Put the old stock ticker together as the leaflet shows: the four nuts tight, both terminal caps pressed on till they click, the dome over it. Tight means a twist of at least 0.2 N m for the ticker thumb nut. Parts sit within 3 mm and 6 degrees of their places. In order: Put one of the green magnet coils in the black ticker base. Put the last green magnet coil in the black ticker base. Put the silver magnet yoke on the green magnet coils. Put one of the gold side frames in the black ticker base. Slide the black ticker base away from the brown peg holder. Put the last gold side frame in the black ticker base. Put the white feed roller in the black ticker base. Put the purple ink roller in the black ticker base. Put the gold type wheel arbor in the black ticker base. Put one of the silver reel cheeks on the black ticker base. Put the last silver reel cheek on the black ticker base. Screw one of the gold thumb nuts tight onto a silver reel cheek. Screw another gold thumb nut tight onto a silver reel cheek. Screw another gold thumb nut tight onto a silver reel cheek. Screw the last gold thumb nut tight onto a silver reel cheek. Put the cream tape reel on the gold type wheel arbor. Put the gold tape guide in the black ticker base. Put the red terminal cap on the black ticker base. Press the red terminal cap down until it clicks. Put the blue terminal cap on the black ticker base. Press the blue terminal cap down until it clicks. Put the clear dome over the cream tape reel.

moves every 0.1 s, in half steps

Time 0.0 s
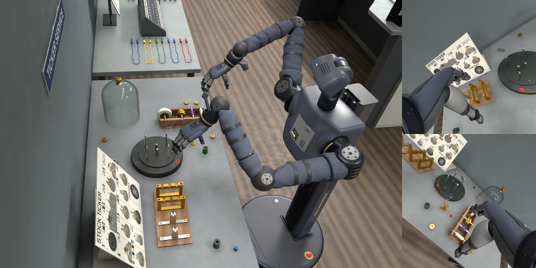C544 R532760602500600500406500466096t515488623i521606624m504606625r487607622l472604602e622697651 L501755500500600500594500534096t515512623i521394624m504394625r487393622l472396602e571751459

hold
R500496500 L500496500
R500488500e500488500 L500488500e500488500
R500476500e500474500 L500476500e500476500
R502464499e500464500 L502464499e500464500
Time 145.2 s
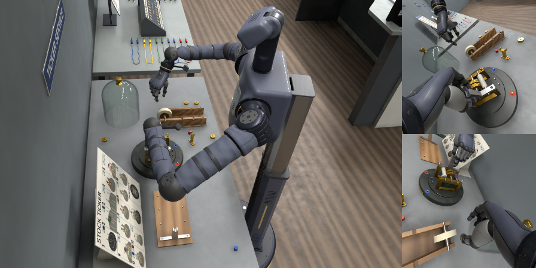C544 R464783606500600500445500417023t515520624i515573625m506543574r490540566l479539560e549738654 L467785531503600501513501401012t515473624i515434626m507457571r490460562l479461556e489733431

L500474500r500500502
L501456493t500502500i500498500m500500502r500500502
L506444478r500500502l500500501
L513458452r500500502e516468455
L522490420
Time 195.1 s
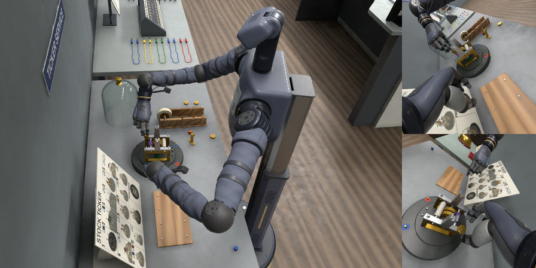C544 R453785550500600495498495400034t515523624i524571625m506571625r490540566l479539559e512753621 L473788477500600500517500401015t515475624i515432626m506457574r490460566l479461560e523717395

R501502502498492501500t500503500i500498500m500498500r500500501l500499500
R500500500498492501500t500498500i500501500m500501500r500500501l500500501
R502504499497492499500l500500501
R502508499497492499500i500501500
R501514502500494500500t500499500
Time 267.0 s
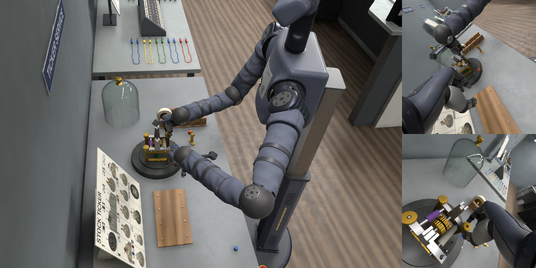C544 R477791552501600501459499591011t515529624i515565625m507545563r490543556l478542551e551751579 L496765476500600500517500401015t515475624i515432626m506457574r490460566l479461560e547694394

R514500481t500498500i500502500
R522500502
R524500527
R495500530i500495499
R462500517t500499500i500498500m500499504r500498503l500499503
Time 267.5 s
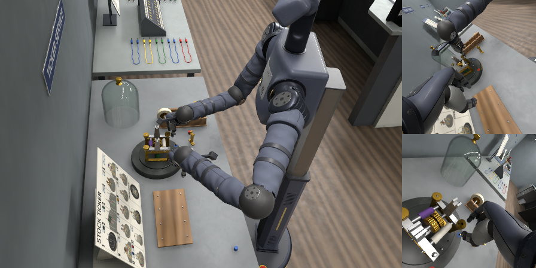C544 R480791555499600500459500591014t515527624i515568625m507545563r490543556l478542551e554752582 L497765476500600500517500401015t515475624i515432626m506457574r490460566l479461560e547694394

R454500486m500498507r500497504
R465500462i501500500m500498504e459482478
R499500466t507506500m500499503r500500502l500500502e478492498
R537500485t503502500m500500502r500500502e513508512
R547500516t501500500i499501500e530514527
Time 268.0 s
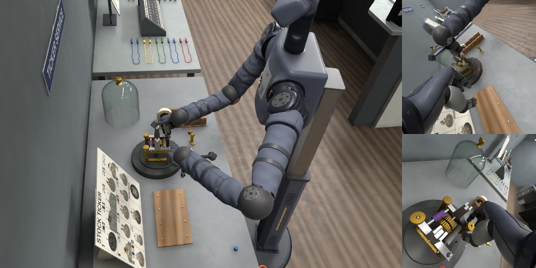C544 R477791549499600500459499591015t516526624i516571626m507543569r490540561l478541555e548750580 L496765476500600500517500401015t515475624i515432626m506457574r490460566l479461560e547695394

R537500539i499497500m500501504r500500502l501498503
R501500534t499500500i499494499r500500502l501498503
R461500516t499500500i500498500m500500502r500500502l501499503
R452500483m500500501r500500502
R465500462r500500502
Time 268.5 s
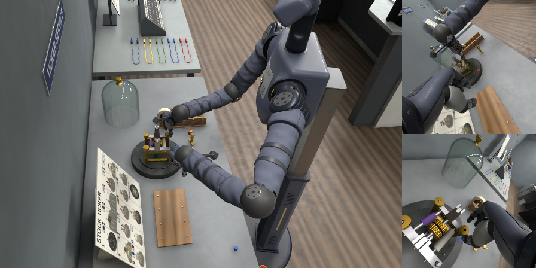C544 R477791555500600500458500591019t509521624i515568625m507544573r490540563l479539558e548750582 L497765476499600500517500401015t515475624i515432626m506457574r490460566l479461560e547694394

R500500468t507506500l500500501
R537500485t502502500r500500501
R547500516m499500501
R537502539r500500501
R501500534i500494499m500500501
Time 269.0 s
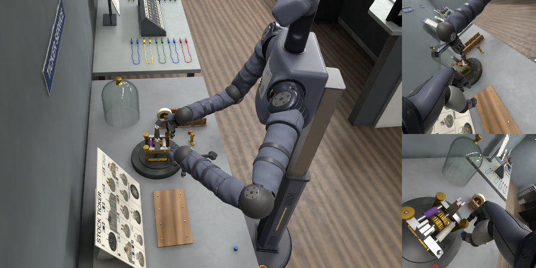C544 R481792554500600500458500591015t515526625i515569626m506543574r490540565l478539559e552752583 L497765476500600500517500401015t515475624i515432626m506457574r490460566l479461560e547694394

R461500516i500498500e472486505
R452500483
R465500462
R502500467t507506500i500501500
R537500485t502502500
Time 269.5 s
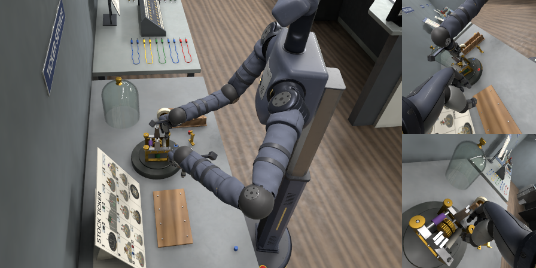C544 R475792550500600500459500591015t515525625i515568626m506543574r490540566l478539559e547749579 L496765476500600500517500401015t515475624i515432626m506457574r490460566l479461560e547694394

R547500516
R537502539t499500500i499496499
R499500535i499493499
R461500516i500498500
R452500483
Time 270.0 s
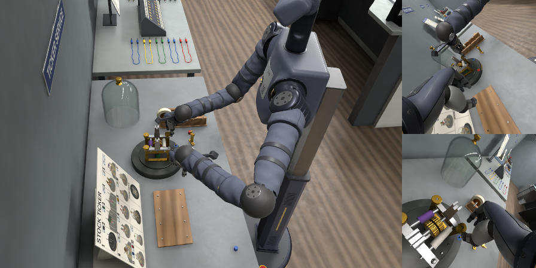C544 R478792556500600500459500591017t511523625i515567626m506543574r490540566l478539559e550751584 L497765476499600500517500401015t515475624i515432626m506457574r490460566l479461560e547694394

R465500462e466486468
R500500468t507506499
R537500485
R547500516t501500500
R537502539t499499500
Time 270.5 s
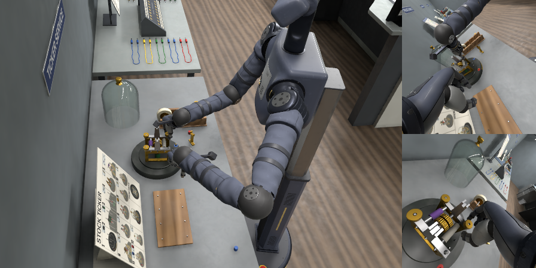C544 R479792551499600500459500591016t516527624i515572626m506544574r490540566l478539559e550751582 L496765476500600500517500401015t515475624i515432626m506457574r490460566l479461560e547695394

R501500534i499494498
R461500516i499498499
R452500483
R465500460t504503500i500501500
R502500467t507506500
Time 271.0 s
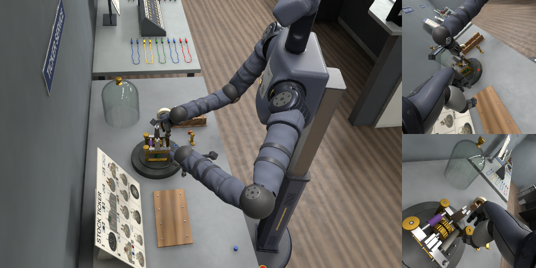C544 R474792551500600500459500591016t513524624i515567625m507544574r490540566l478539559e547749580 L497765476500600500517500401015t515475624i515432626m506457574r490460566l479461560e547695394

R540500486t502503500e521510504
R548500517t500501500
R537502539i500496500
R498500533i500494500
R463500519i500498500
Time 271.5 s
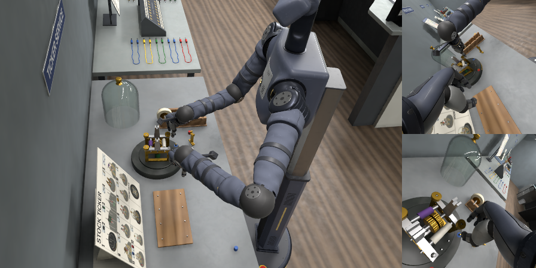C544 R480792555499600500459500591014t515526624i515568626m507544574r490540566l478539559e552752585 L497765476499600500517500401015t515475624i515432626m506457574r490460566l479461560e547694394

R465500505
R481500501500500500500
Rt508506500
Rt510508500
Rt511510499
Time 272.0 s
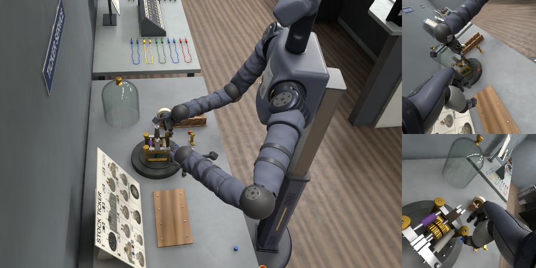C544 R477792556500600500458500591021t509519625i515567625m507544574r490540566l478539559e549750584 L497765476499600500517500401015t515475624i515432626m506457574r490460566l479461560e547694394

R491500499t511511499
R481500480t512513498
R475500465t511514498
R503502469t507513498
R539502484t498501500
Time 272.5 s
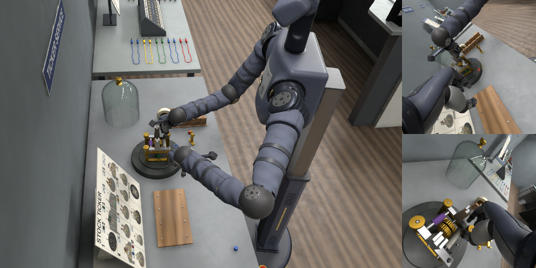C544 R474792550500600500458500591008t521532623i515567625m507544574r490540566l478539559e547750579 L496765476500600500517500401015t515475624i515432626m506457574r490460566l479461560e547694394

R547498516t495495501e530514527
R537500539t494493501e523510542
R498500533i500494499
R461500516i500499500
R453500484
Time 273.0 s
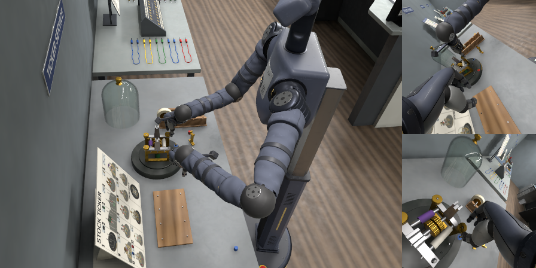C544 R478792556500600500458500591017t511523624i515567625m507544574r490540566l478539559e550751584 L497765476499600500517500401015t515475624i515432626m506457574r490460566l479461560e547695394

R465500462
R500500468t507506500
R537500485t502503500
R547500516t500501500
R537502539
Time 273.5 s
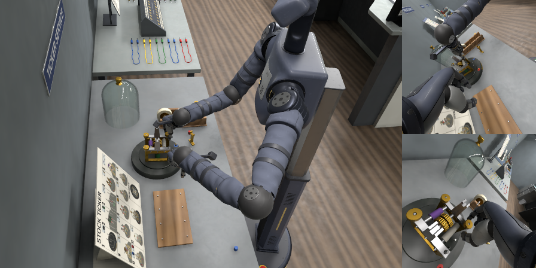C544 R479792551500600500458500591017t516526624i515573626m506544574r490540566l478539559e550751581 L496765476500600500517500401015t515475624i515432626m506457574r490460566l479461560e547695394

R501500534i499494499
R461500516e472486505
R452500483i500499500
R465500460
R500502468t507506500
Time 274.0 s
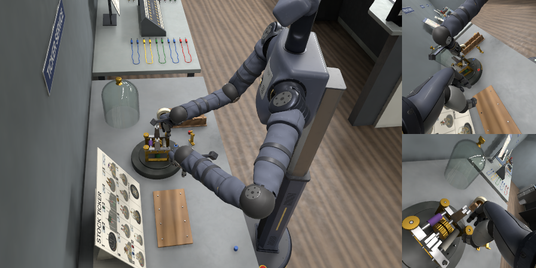C544 R474792551500600500458500591016t513524625i515567626m507544574r490540566l478539559e546749580 L497765476500600500517500401015t515475624i515432626m506457574r490460566l479461560e547694394

R537500485
R547498516t500501500
R539500538t499499500
R501500534t499499500i500494499
R461500516i500499499
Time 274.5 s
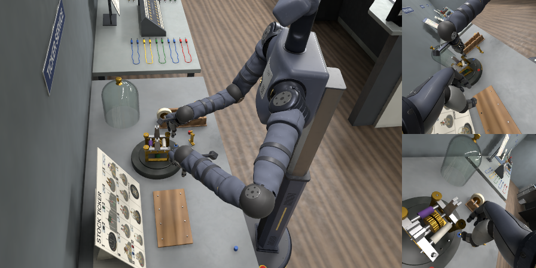C544 R480792555500600500458500591015t515526624i515568626m507544574r490540566l478539559e552752585 L497765476499600500517500401015t515475624i515432626m506457574r490460566l479461560e547694394

R452502483
R465500460t504503500i500501500
R500500468t507506500e491496482
R540500486
R548500517t500501500
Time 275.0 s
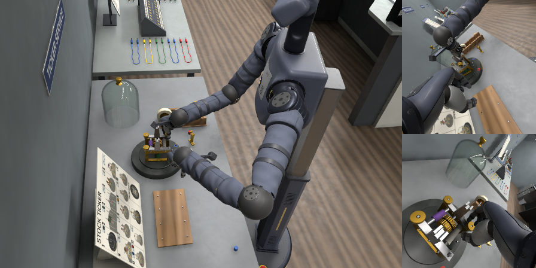C544 R477792549500600500458500591016t516526625i516572626m506544574r490540566l478539559e548750580 L496765476500600500517500401015t515475624i515432626m506457574r490460566l479461560e547694394

R537500539
R498500533t499499500i499494499
R460500514
R452500483i500499500
R465500462
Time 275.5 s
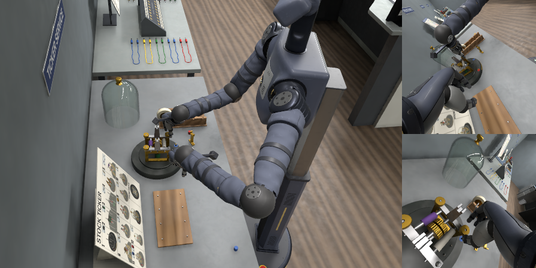C544 R476792554500600500458501591020t510521625i515568625m507543574r490540566l478539559e548750582 L497765476499600500517500401015t515475624i515432626m506457574r490460566l479461560e547694394

R502500467t506506499
R540500486
R548500517t501501500e531514529
R537502539
R498500533t499499500i499494499
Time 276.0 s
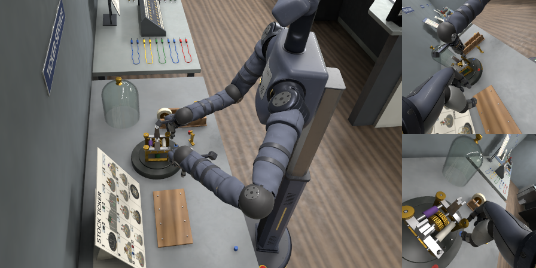C544 R481792554500600500458500591015t516526624i515569626m506544574r490540566l478539559e552752584 L497765476500600500517500401015t515475624i515432626m506457574r490460566l479461560e547694394

R461500516i500498500
R452500483i500499500
R465500462t504503500i500501500
R500500468t507506500
R539500484
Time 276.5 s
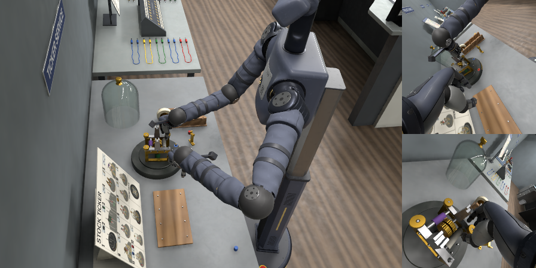C544 R475793550500600500458500591015t515525624i515568625m506544574r490540566l478539559e547749579 L496765476500600500517500401015t515475624i515432626m506457574r490460566l479461560e547694394

R547498516t500501500
R541500537i499495499e527512541
R525500529t499499500i500493499
Ri500498500
R498502501
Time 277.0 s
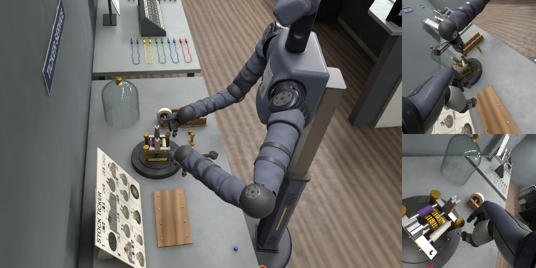C544 R483792555500600500458500591014t515526624i515567625m506543574r490540566l478539559e553752585 L497765476499600500517500401015t515475624i515432626m506457574r490460566l479461560e547694394

hold
R496500501
R477500507
R455498507
R453498484
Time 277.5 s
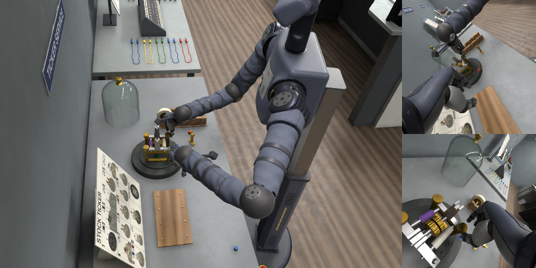C544 R478793556500600500458500591018t511522624i515568626m506543574r490540566l478539559e550751584 L497765476499600500517500401015t515475624i515432626m506457574r490460566l479461560e547694394

R465498462t504504500
R501500465t506507500
R538500483
R547500516t500501500
R537500539
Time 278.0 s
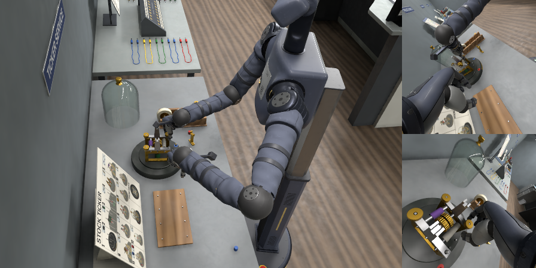C544 R479792551500600500458500591016t516527625i515573626m506544574r490540566l478539559e551751581 L496765476500600500517500401015t515475624i515432626m506457574r490460566l479461560e547694394

R501500534i500494499e500500528
R462500517t500499500
R453502484i500499500
R465500460
R499500466t507506500
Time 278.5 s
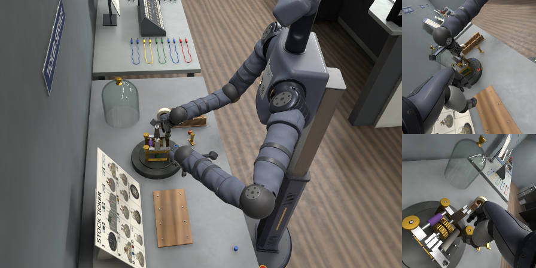C544 R474793551500600500458500591017t514524625i515567626m506544574r490540566l478539559e546749580 L497765476500600500517500401015t515475624i515432626m506457574r490460566l479461560e547695394

R537500485t502503500
R548500517t500501500i500501500
R539500538i499497499
R501500534i500494499
R461500516i500498500e472486505
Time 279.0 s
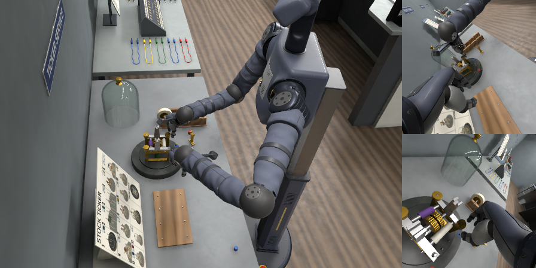C544 R481792555500600500458500591015t515526625i515569625m506544574r490540566l478539559e552752584 L497765476499600500517500401015t515475624i515432626m506457574r490460566l479461560e547695394

R453502484
R465500462
R500500468t507506500
R537500485
R547500516t501501500
